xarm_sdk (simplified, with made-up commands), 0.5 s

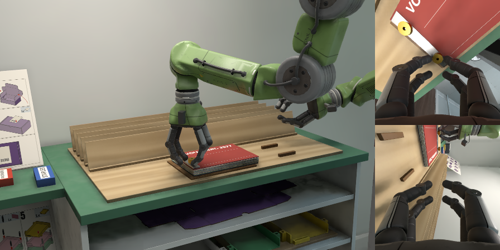R 445 -37 931, 26 94 -21, 1 22 98, 19, tips 18 -17 147, 18 17 147, -18 17 147, -18 -18 147. L 346 332 878, 0 0 -100, -73 -68 0, 21, tips 18 19 146, 18 -19 146, -18 -18 146, -18 19 146. Base. Camera -649 799 1257, 88 -41 -25, -43 -90 -3
right.set_servo_cartesian([444.8, -37.2, 930.7, 102.2, 2.8, 165.0])
right.set_gripper_position(126)
right.move_thumb(18.1, -17.3, 146.8)
right.move_index(18.4, 17.5, 146.6)
right.move_middle(-18.4, 17.4, 146.9)
right.move_ring(-18.4, -17.6, 147.0)
left.set_servo_cartesian([345.6, 331.8, 877.5, 180.0, -0.2, -46.8])
left.set_gripper_position(144)
left.move_thumb(18.4, 18.5, 146.3)
left.move_index(18.4, -18.9, 146.4)
left.move_middle(-18.4, -18.2, 146.3)
left.move_ring(-18.4, 18.6, 146.1)
base.move(0.0, 0.0, 0.0)

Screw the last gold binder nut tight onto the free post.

right.set_servo_cartesian([444.9, -37.2, 930.6, 102.2, 2.8, 165.0])
right.set_gripper_position(128)
right.move_thumb(18.1, -17.1, 146.3)
right.move_index(18.4, 17.7, 146.6)
right.move_middle(-18.4, 17.3, 146.9)
right.move_ring(-18.4, -17.3, 146.9)
left.set_servo_cartesian([344.0, 330.8, 877.8, 179.9, -0.1, -40.2])
left.set_gripper_position(124)
left.move_thumb(18.4, 17.4, 146.5)
left.move_index(18.4, -17.5, 146.7)
left.move_middle(-18.4, -10.8, 146.3)
left.move_ring(-18.4, 11.3, 146.2)
base.move(-0.2, 0.1, 0.0)
